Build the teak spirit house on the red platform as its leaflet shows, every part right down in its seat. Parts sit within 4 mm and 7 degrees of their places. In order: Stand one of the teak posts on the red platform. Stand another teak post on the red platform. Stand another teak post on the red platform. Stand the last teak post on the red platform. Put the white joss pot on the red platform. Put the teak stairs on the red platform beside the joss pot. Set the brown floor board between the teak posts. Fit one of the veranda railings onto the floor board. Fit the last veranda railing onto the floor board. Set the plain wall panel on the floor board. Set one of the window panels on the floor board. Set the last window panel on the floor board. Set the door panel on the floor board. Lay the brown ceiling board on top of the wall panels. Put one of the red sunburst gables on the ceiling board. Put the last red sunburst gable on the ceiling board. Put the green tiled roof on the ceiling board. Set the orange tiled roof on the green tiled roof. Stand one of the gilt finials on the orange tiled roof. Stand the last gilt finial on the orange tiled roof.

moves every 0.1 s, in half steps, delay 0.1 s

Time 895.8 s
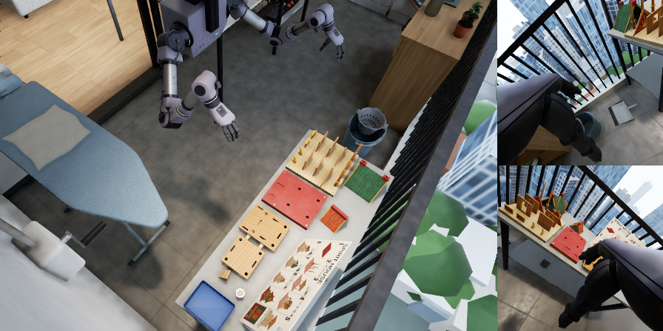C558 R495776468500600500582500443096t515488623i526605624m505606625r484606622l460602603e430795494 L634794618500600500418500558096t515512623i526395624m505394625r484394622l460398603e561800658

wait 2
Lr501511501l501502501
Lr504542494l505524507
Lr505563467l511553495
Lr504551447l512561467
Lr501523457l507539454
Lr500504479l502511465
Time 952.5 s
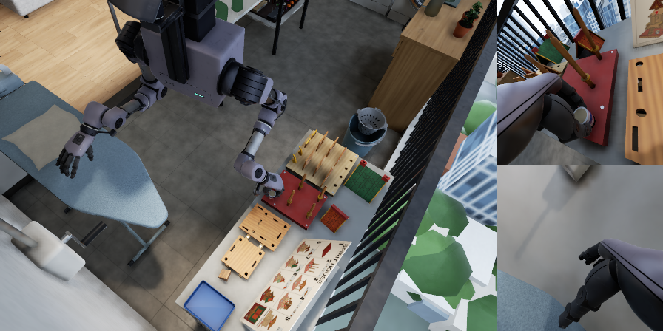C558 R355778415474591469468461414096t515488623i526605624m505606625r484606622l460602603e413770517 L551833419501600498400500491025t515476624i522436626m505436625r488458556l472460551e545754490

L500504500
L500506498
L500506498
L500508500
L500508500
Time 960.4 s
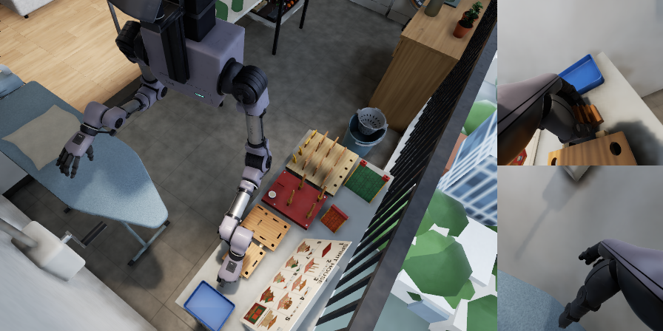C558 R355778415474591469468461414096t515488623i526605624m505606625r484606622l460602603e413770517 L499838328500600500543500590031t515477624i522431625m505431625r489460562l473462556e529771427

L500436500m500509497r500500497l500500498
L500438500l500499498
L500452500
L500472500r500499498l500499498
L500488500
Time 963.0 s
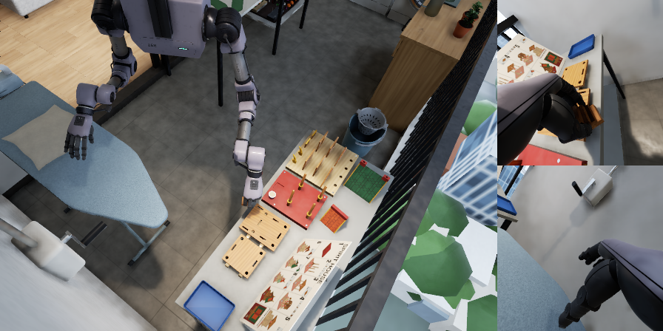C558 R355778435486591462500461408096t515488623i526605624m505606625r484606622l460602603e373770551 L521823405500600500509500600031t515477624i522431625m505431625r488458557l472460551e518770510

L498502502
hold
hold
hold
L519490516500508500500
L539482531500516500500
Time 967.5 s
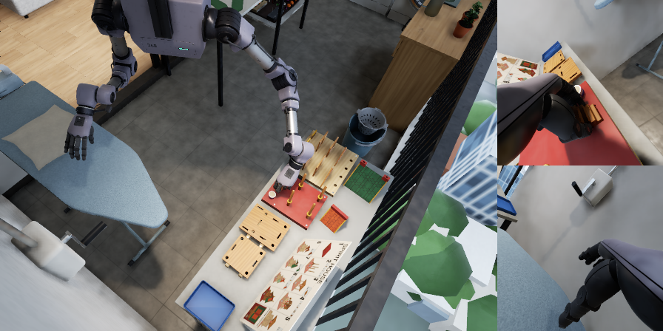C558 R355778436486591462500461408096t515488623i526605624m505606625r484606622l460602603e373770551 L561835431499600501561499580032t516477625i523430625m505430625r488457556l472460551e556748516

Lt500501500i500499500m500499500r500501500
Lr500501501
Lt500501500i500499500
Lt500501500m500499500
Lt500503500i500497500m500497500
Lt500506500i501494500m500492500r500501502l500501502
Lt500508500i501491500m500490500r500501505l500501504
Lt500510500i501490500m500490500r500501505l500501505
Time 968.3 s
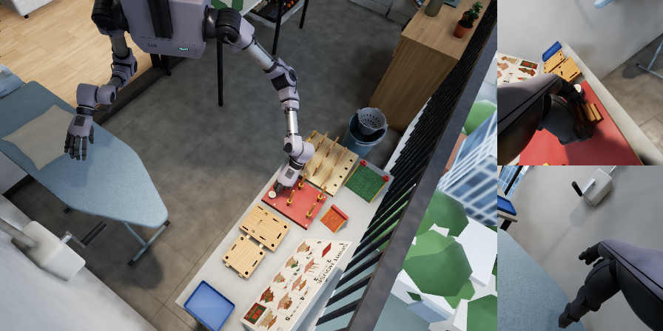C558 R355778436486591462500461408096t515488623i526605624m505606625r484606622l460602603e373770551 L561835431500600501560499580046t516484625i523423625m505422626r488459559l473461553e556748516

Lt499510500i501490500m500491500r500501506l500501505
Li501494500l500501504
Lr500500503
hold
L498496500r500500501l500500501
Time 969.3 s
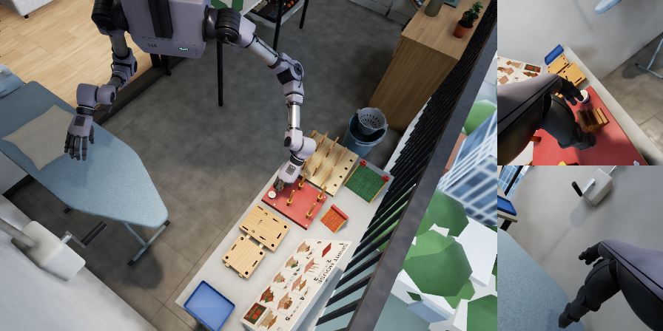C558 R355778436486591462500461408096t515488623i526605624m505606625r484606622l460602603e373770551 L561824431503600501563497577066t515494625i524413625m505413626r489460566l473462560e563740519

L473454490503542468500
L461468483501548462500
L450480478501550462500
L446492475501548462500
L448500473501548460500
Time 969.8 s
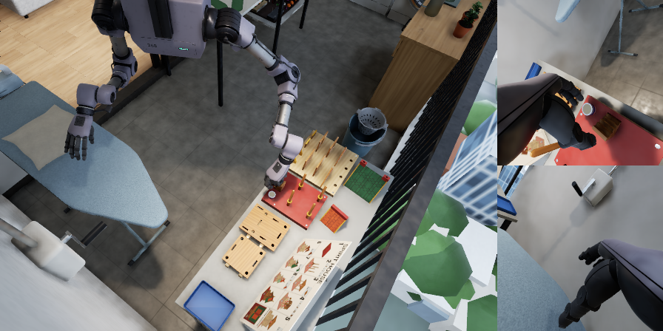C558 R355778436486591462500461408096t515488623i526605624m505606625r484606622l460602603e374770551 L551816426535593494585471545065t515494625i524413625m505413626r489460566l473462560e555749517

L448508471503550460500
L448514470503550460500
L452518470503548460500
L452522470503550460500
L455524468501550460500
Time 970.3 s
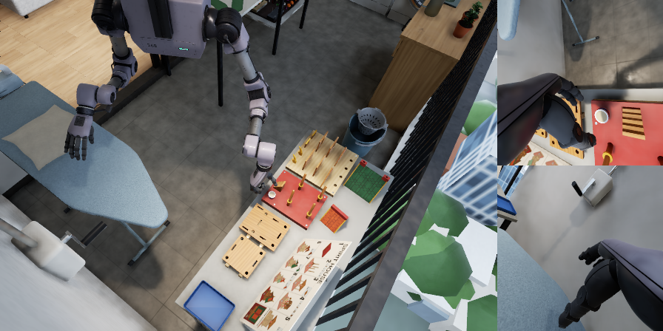C558 R355778436486591462500461408096t515488623i526605624m505606625r484606622l460602603e374770551 L540819417559576473580440504065t515494625i524413625m505413626r489460566l473462560e524768507

L456524470501550460500
L456526472501550460500
L456526472501550460500
L456524472501548460500
L462524475501544464500
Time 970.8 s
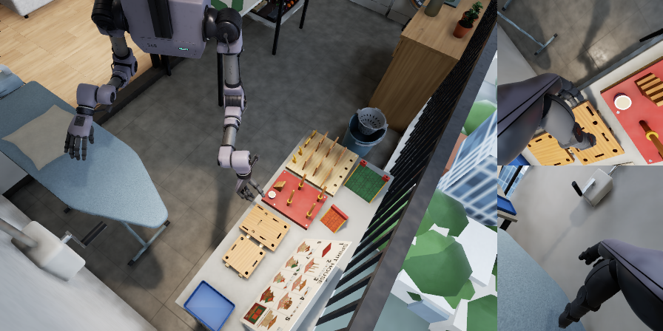C558 R355778436486591462500461408096t515488623i526605624m505606625r484606622l460602603e374770551 L529824408564553445547416474065t515494625i524413625m505413626r489460566l473462560e499773504

L474524480502534474500
L487522487501520486500
L497514494
hold
hold
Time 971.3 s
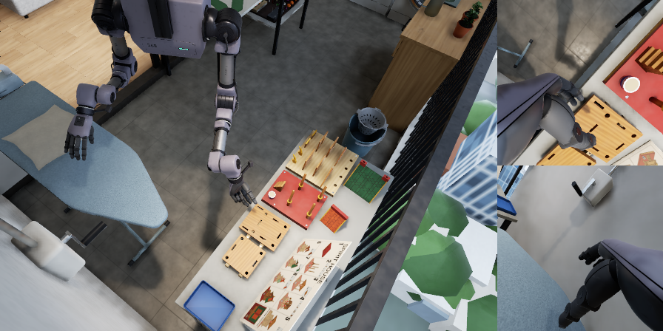C558 R355778436486591462500461408096t515488623i526605624m505606625r484606622l460602603e373770551 L525827405560546435531411467065t515494625i524413625m505413626r489460566l473462560e493773503

hold
Lt501493500i500495500r500501496l500501496
Lt503480500
Lr500501496
Lt503483500r500502496l500501498
Lt502484499
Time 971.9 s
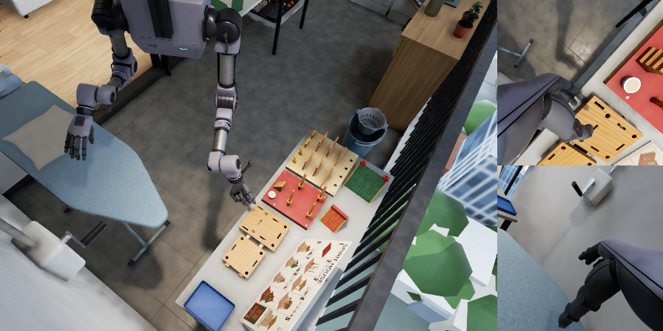C558 R355778436486591462500461408096t515488623i526605624m505606625r484606622l460602603e373770551 L525827405560546435531411467048t518475625i525409625m505413626r489461561l473463556e493773503

Lt502484498
Lt502484497
Lt502489498
hold
hold
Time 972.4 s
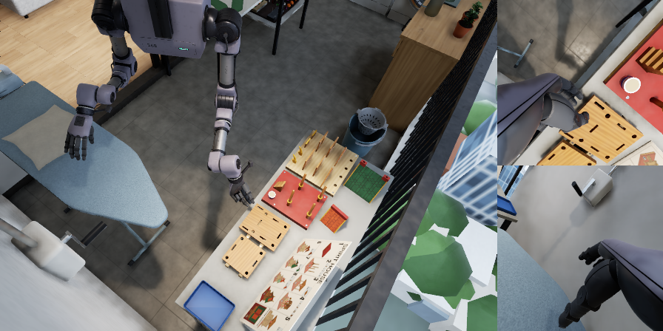C558 R355778436486591462500461408096t515488623i526605624m505606625r484606622l460602603e373770551 L525827405560546435531411467029t521455622i525409625m505413626r489463559l473464555e493773503

hold
hold
L504520496500500498500
L511538493
L513536491
L515526491498502500500
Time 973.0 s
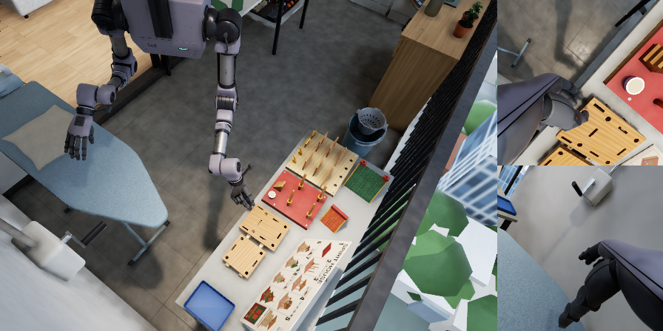C558 R355778436486591462500461408096t515488623i526605624m505606625r484606622l460602603e373770551 L527833404561545435531411467028t521454622i525409625m505413626r489463559l473464555e494772501

L517516489
L519506488498500498500
L519500488496500498500
L517500489494500496500
L517500491489500489500
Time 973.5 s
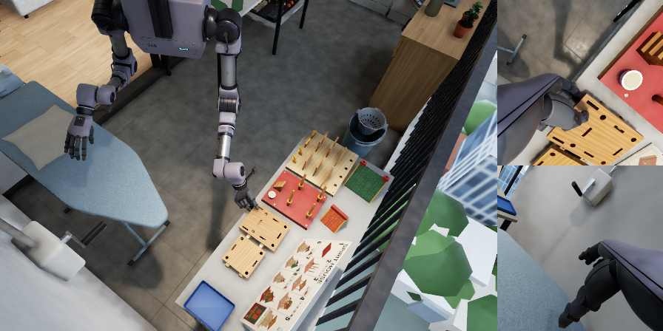C558 R355778436486591462500461408096t515488623i526605624m505606625r484606622l460602603e373770551 L531835400561542433528409469028t521454622i525409625m505414626r489463559l473464555e497772498

L515498493483500483500
L508498497483500485500
L504496500487500487500
L502496500493500493500
hold
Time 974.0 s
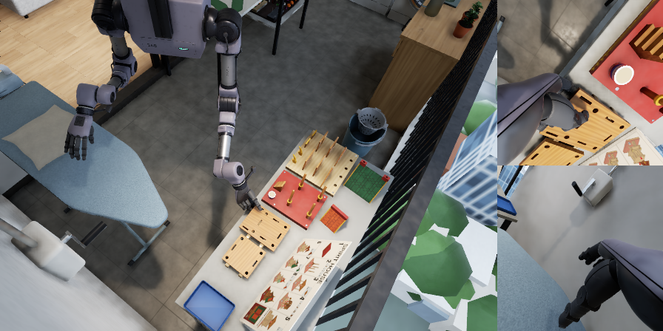C558 R355778436486591462500461408096t515488623i526605624m505606625r484606622l460602603e373770551 L534834399566526429518403481028t521454622i525408625m505413626r489463559l473464555e496772500

hold
Lt502487493i499507500
Lt504478487i499508500m500500499
Lt504479487i499509500
Lt503485488i499510500
Lt502489488i499511499
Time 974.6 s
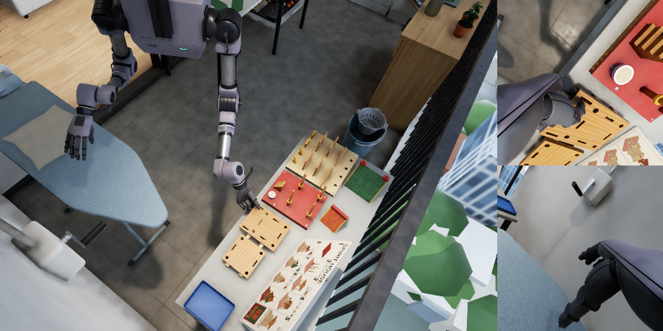C558 R355778436486591462500461408096t515488623i526605624m505606625r484606622l460602603e373770551 L534834399566526429518403481006t524435611i524415625m505413625r489463559l473464555e496772500

Lt502487486m500500501
Lt503485482
Lt503484481i499509500
Lt503485483i499508500
Li499508501
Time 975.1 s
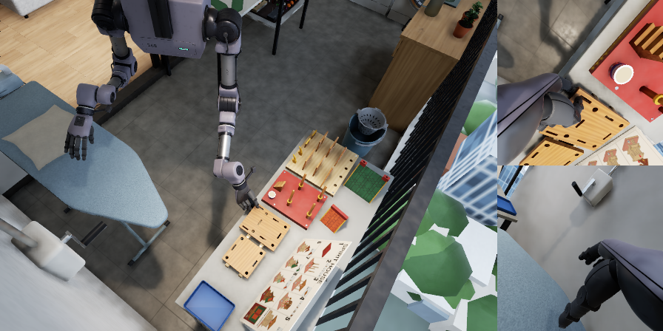C558 R355778436486591462500461408096t515488623i526605624m505606625r484606622l460602603e373770551 L534834399566526429517403481002t526430605i524413625m505412626r489463559l473464555e496772500

hold
L498500500500500500500
hold
hold
L498492500499500492500
L496482502495500486500
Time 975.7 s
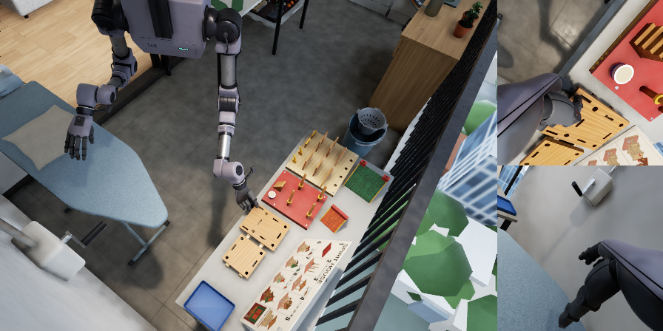C558 R355778436486591462500461408096t515488623i526605624m505606625r484606622l460602603e373770551 L534833399566523429515403482002t526429604i524411625m505412626r489463559l473464555e496772501

L496474502495500486500
L498466500495500488500
L500448500497500492500m500505499
L502432500m500507499
L508418503m500509499
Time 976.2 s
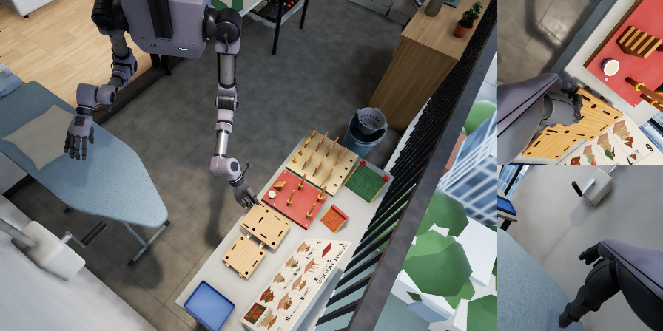C558 R355778436486591462500461408096t515488623i526605624m505606625r484606622l460602603e373770551 L533821399568516428506401485002t526427603i524410625m505410625r489463559l473464555e494773504

L515412507m500511499
L523410512
L531412517m500511499
L542420526
L553430533498498498500
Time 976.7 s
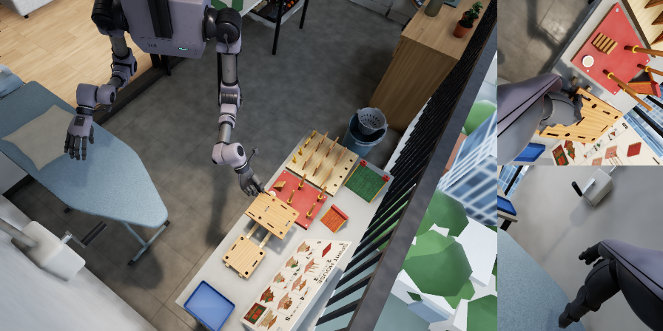C558 R355778436486591462501461408096t515488623i526605624m505606625r484606622l460602603e373770551 L540798404568516428507401484002t527428603i524410625m505412626r489463559l473464555e501773510

L563444539
L568456546
L570470554
L569482560
L569494564
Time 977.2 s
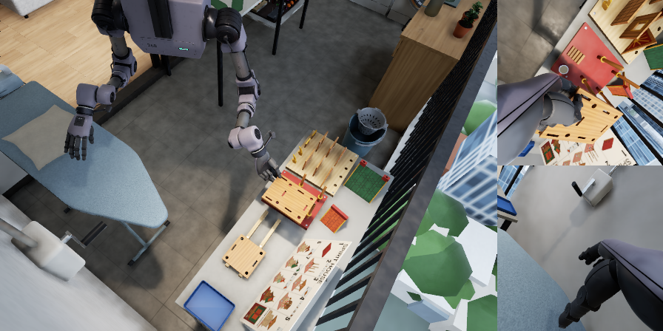C558 R355778436487591462501461408096t515488623i526605624m505606625r484606622l460602603e373770551 L558788417568515428506401485002t527428603i524410625m505412626r489463559l473464555e525768523

L567502564
L561508559500498500500
L556510553
L539510535
L524512522
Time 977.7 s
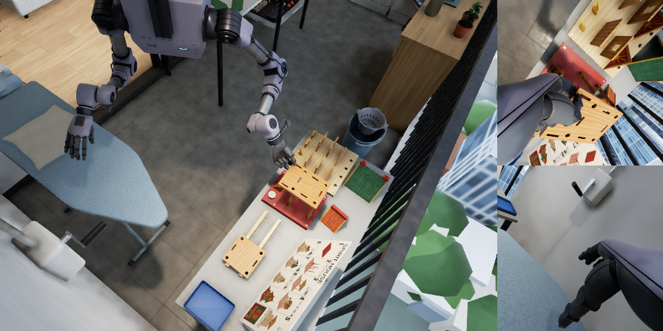C558 R355778436487591462501461408096t515488623i526605624m505606625r484606622l460602603e373770551 L573789432569515429506401485002t527428603i524410625m505412626r489463559l473464555e551750537

L509508509
hold
hold
L500504500500500496500
L498510500501500492500
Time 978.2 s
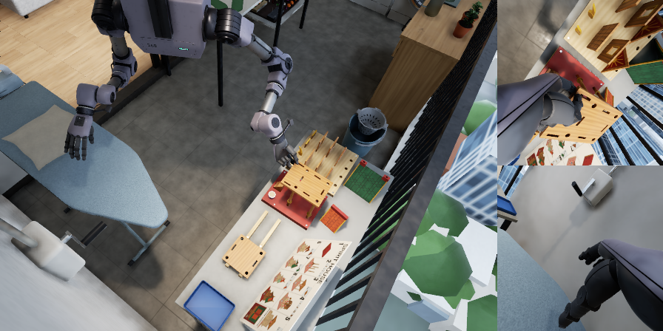C558 R355778436486591462500461408096t515488623i526605624m505606625r484606622l460602603e373770551 L574791433569515429505401484002t527428603i524410625m505412626r489463559l473464555e552749538

L496514500501502492500
L496514500501502492500
L498512500501502492500
L498512500501502492500
L498508500
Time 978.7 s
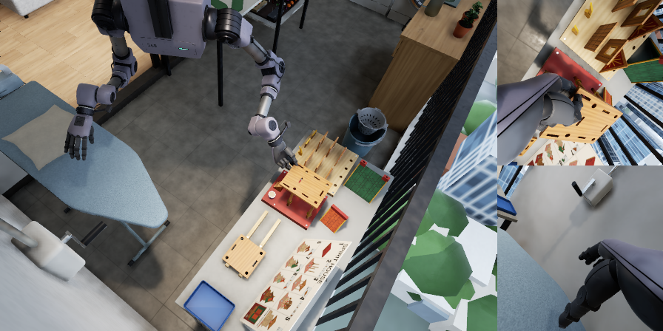C558 R355778436486591462500461408096t515488623i526605624m505606625r484606622l460602603e373770551 L573794433569511428498401483002t527428603i524410625m505412626r489463559l473464555e544755539

L500508500498500498500
L502508500
L500508500
L500510500
L500512500
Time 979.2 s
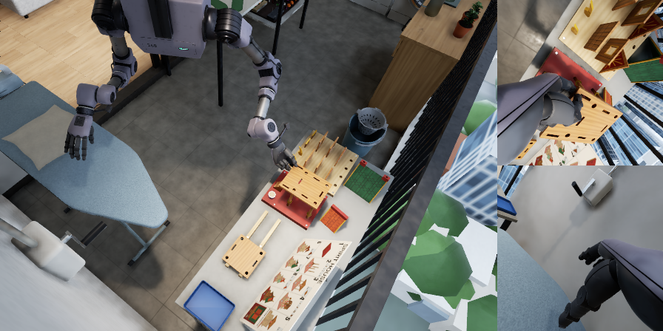C558 R355778436486591462500461408096t515488623i526605624m505606625r484606622l460602603e373770551 L573797433569510428497401484002t527428603i524410625m505412626r489463559l473464555e542756539

L500518500
L500526500
L500534500
L500538500
L500540500
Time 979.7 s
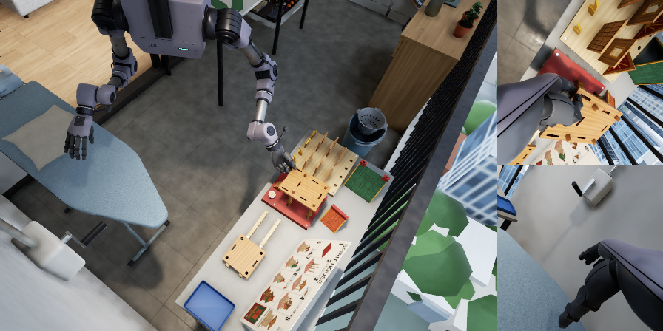C558 R355778436486591462500461408096t515488623i526605624m505606625r484606622l460602603e373770551 L574805433569510428497401484002t527428603i524410625m505412626r489463559l473464555e537760538

L500542500
L498542500
L498542500
L500538500
L502532500
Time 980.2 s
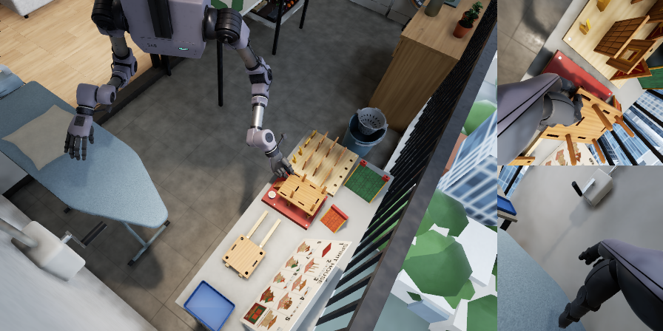C558 R355778436486591462500461408096t515488623i526605624m505606625r484606622l460602603e373770551 L573816433569510428497401484002t527428603i524410625m505412626r489463559l473464555e531764536

L500528500
L500524502
L500518500
L500510500
L500504500
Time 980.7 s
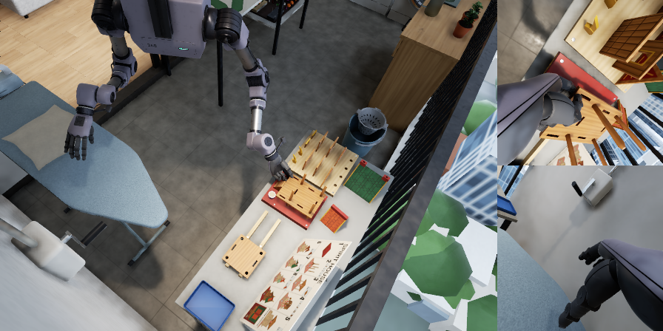C558 R355778436486591462500461408096t515488623i526605624m505606625r484606622l460602603e373770551 L573822433569510428497401484002t527428603i524410625m505412626r489463559l473464555e529765535

L500502500
hold
hold
hold
Lt496519515i500495500m500493500
Lt496521516m500490500
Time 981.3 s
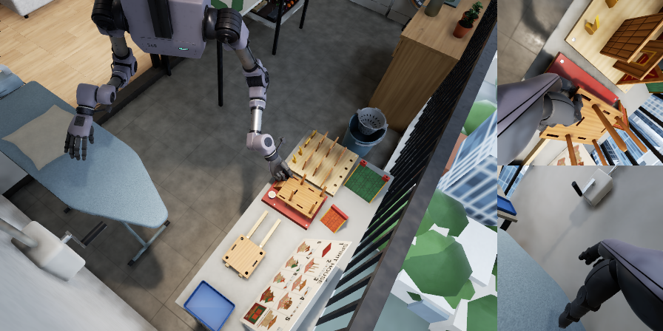C558 R355778436486591462500461408096t515488623i526605624m505606625r484606622l460602603e373770551 L573822433569510428497401484002t527428603i524410625m505412626r489463559l473464555e528765534

Lt496522515i501493499m500489500
Lt496522510i501493499m500497500
L500500500502500500500t498510505i500499500m500503500
Lt499507504i500502501m500505500
L500500500500500500500t499502502i500504501
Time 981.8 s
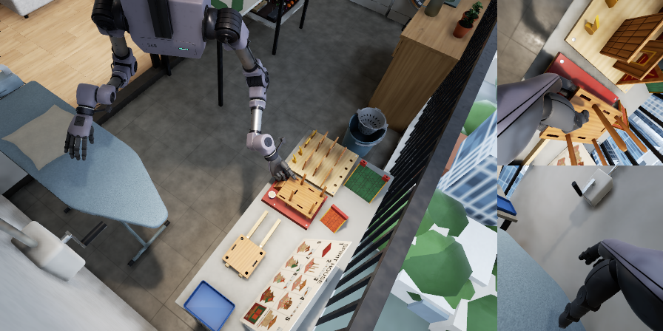C558 R355778436486591462500461408096t515488623i526605624m505606625r484606622l460602603e373770551 L573822433569510428497402483038t521457622i525402625m505405626r489463559l473464555e528765534

Lt499503501
hold
Li500501500
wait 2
L489500511
L478500522
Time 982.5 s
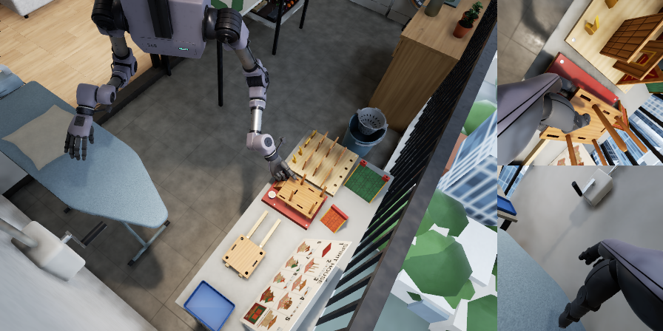C558 R355778436486591462500461408096t515488623i526605624m505606625r484606622l460602603e373770551 L573822433569510428497401483039t520460624i525405625m505407626r489463559l473464555e528765535

L473498530
L476492528t500500501
L480478526
L482462527
L490454519t500501500
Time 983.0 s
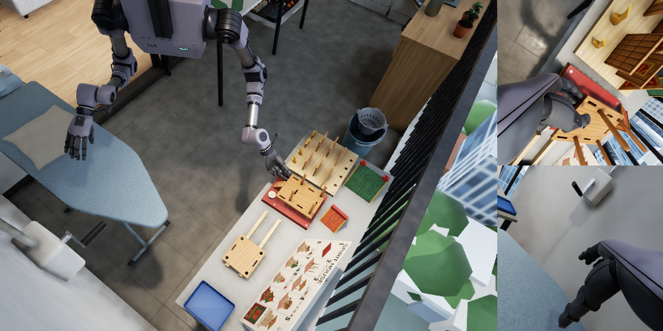C558 R355778436486591462500461408096t515488623i526605624m505606625r484606622l460602603e373770551 L567819441569510428497401483039t520460624i525406625m505407626r489463559l473464555e527763544

L497450506t500501500
L500440498
L500432498
L502442500
L502458500
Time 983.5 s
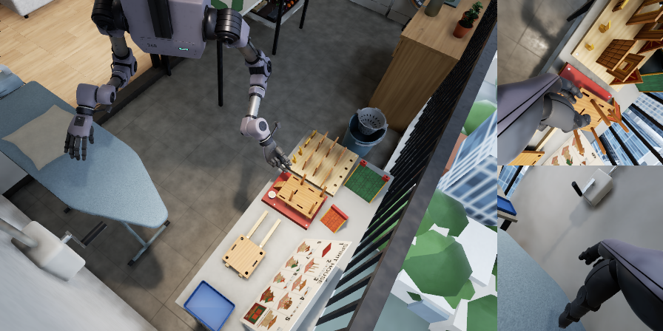C558 R355778436486591462500461408096t515488623i526605624m505606625r484606622l460602603e373770551 L566803442568510428497401483039t520461624i525406625m505407626r489463559l473464555e534758548

L500478498
hold
hold
hold
B500501501
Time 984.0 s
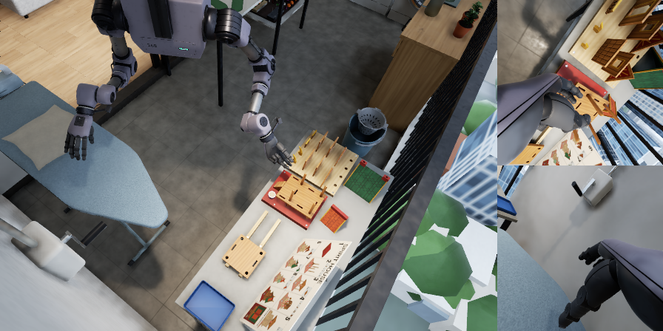C558 R355778436486591462500461408096t515488623i526605624m505606625r484606622l460602603e373770551 L566799442569510428497401483039t520461624i525406625m505407626r489463559l473464555e536757548

B501504509
B503510524
L502498500 B504516542
B504522556
B504525563
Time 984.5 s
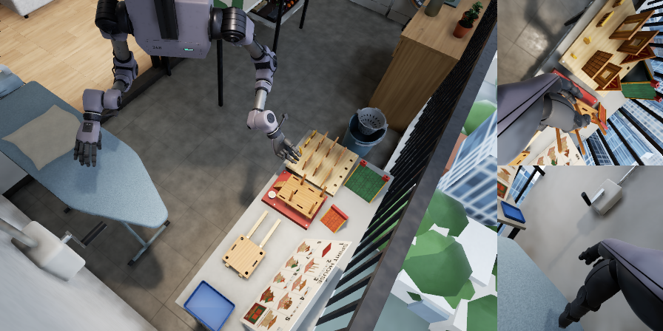C558 R373778425491591460511461408096t515488623i526605624m505606625r484606622l460602603e378770542 L581799455576510436499401483039t520461624i525406625m505407626r489463559l473464555e540757557

B505526566
B505525563
B504523556
B503518544
B502511529
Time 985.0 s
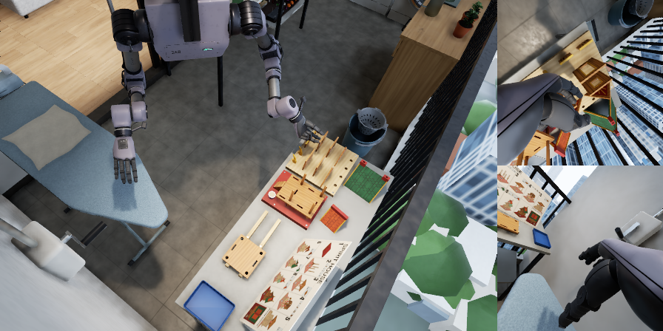C558 R411778410499591459530462413096t515488623i526605624m505606625r484606622l460602603e390770525 L608799485588510454503401483039t520461624i525406625m505407626r489463559l473464555e545757575

hold
hold
hold
hold
hold
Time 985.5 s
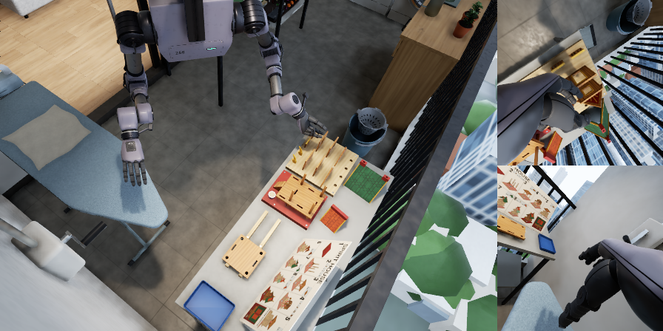C558 R414778409500591459532461414096t515488623i526605624m505606625r484606622l460602603e391770524 L609799488589510456503401483039t520461624i525406625m505407626r489463559l473464555e545757577

hold
L500498500498498500500t499502500r500499502l500499501
L500484498488488503500t495509500i500503500m500503500r500497507l500498505
L498470496478476504500i499507500m500507500
L499456494467466505500t496507500i499510500m500510500
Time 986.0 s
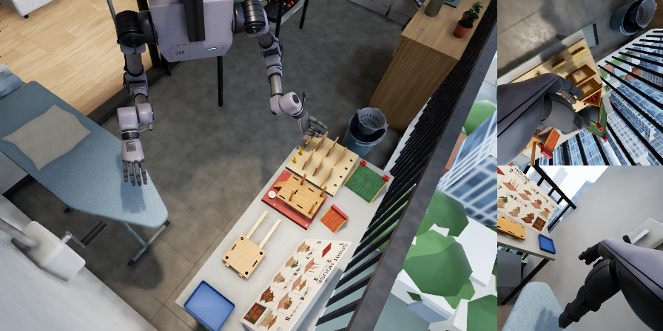C558 R414778409500591459532461414096t515488623i526605624m505606625r484606622l460602603e391770524 L609796488593508463506400492043t517467624i525409625m505410626r489460564l473462559e545758576

L499446494459460509500i499511500m500511500l500500501
L501442494455456508500i499511500m500511500
L501442494455456508500i499511500m500511500
L499444492459458507500i499511500m500511500
L501450494463462507500i499511500m500511500
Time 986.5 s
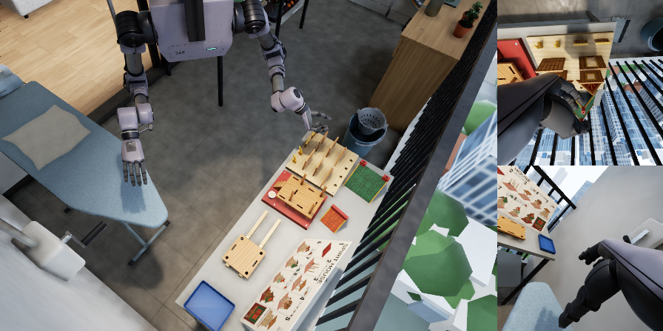C558 R414778409500591459532461414096t515488623i526605624m505606625r484606622l460602603e391770524 L609781488600508499508406534028t515470624i523426626m505428626r489460566l473462560e549759571

L500466496471470506500i499506500m500506499
L500486498478478504500i499506500m500505499
L496512498476476504500t500499499i500502499m500502499
L492532499469468505500t500494498i500503499m500504499r500500499l500500498
L486544501463462507500t500500499i500501500m500499500r500501500l500500499
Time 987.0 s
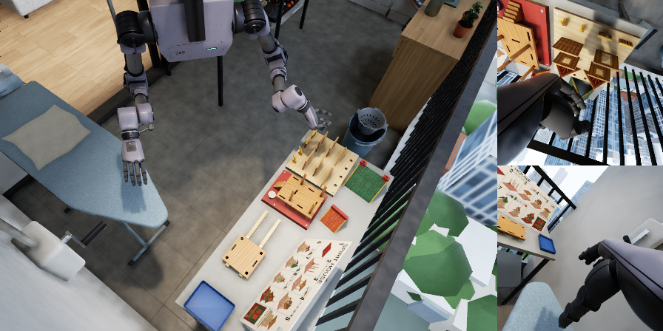C558 R414778409500591459532461414096t515488623i526605624m505606625r484606622l460602603e391770524 L609780488596516523500419559018t515469624i522435625m505436625r489460566l473462559e548762565

L484550503459460507500t500497500i500503500m500501500r500500499
L484550505457458508500t501495499i500505499m500502499r500500497l500499498
L483550507455456508500t501491498i500505499m500504499l500500497
L485548509457456508500t500504501i500499501m500499501r500500502l500500501
L485550513457456508500i500497501
